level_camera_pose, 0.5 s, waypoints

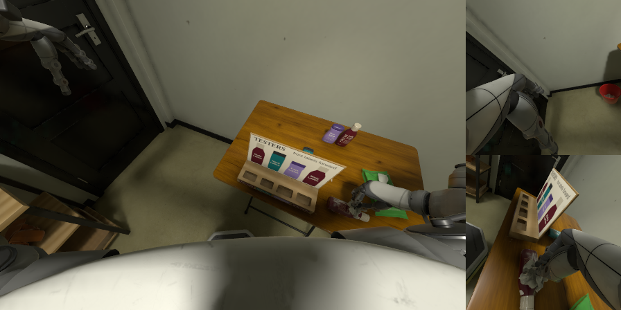R 443 558 158, -1 100 -1, -63 0 78, 0, tips 17 41 135, 25 54 136, 6 52 136, -11 51 132. L -421 237 413, 0 100 0, 7 0 -100, 104, tips 9 10 133, 25 -112 135, 6 -113 135, -11 -113 131. Base. Camera 637, 0 84 55, 100 0 0
R611640290499600499437500578000t500500500i500500500m500500500r500500500 L395559353500600500507500400104t500500500i500500500m500500500r500500500 B500500500

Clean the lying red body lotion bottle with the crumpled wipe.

R611647289498600498437500577000t502521492i497488495m499494496
